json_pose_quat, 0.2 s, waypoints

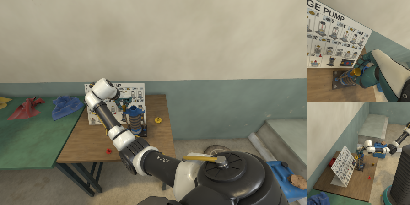R 591 -298 244, -1 0 -100, 35 -94 0, 19, tips 15 29 124, 24 63 126, 6 64 125, -9 40 59, -21 40 53. Base. Head -42 41. Camera 56 -59 756, 57 -50 -65, -67 -75 0
{"arm": {"position": [0.591, -0.298, 0.244], "rotation": [0.001, -0.984, -0.178, 0.003], "gripper": 0.019, "thumb": [0.015, 0.029, 0.124], "index": [0.024, 0.063, 0.126], "middle": [0.006, 0.064, 0.125], "ring": [-0.009, 0.040, 0.059], "little": [-0.021, 0.040, 0.053]}, "base": [0.000, 0.000, 0.000], "head": [-0.728, 0.709]}

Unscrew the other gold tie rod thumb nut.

{"arm": {"position": [0.591, -0.298, 0.243], "rotation": [0.001, -0.906, -0.423, 0.003], "gripper": 0.005, "thumb": [0.017, 0.046, 0.119], "index": [0.023, 0.054, 0.123], "middle": [0.006, 0.058, 0.123], "ring": [-0.010, 0.041, 0.058], "little": [-0.021, 0.040, 0.052]}}
